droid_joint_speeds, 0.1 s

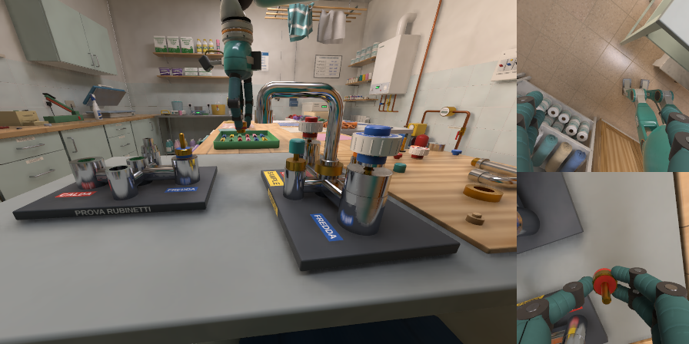R joints 110 75 -83 94 -79 87 -91, 534 -287 975, 3 -2 -100, 68 -73 4, 17, tips 0 -17 145, 12 17 146, -12 17 146. L joints 100 118 -49 124 -56 106 -51, 301 380 1116, 0 0 -100, 0 -100 0, 126, tips 0 75 145, 12 -74 147, -12 -74 147. Torso joints 432. Base. Head -38 20. Camera 176 -57 1008, 74 -58 -34, -62 -79 0

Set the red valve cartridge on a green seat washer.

[0.10, -0.65, 0.16, -0.30, 0.00, 0.13, -0.74, 0.98, 0.000, 0.000, 0.000, 0.000, 0.000, 0.000, 0.000, 0.000, 0.000, 0.00, 0.00, 0.00, 0.00, 0.00, 0.00, 0.00, 0.00, 0.000, 0.000, 0.000, 0.000, 0.000, 0.000, 0.000, 0.000, 0.000, 0.000, 0.000, 0.000, 0.00, 0.00, 0.00]
